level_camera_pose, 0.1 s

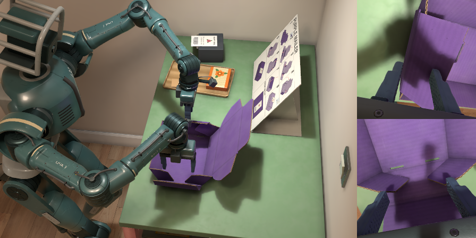R -38 1281 1011, 1 100 2, 99 -1 -16, 85. L -1 1266 1246, -2 99 -10, -15 -10 -98, 40. Base. Camera 1391, -2 72 69, 100 3 0
R490820503501600502599499484085 L500816562498599490485490402040 B500500500

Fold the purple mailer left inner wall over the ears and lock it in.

R491821502501600502598499483090 L500817562498599490485490402041
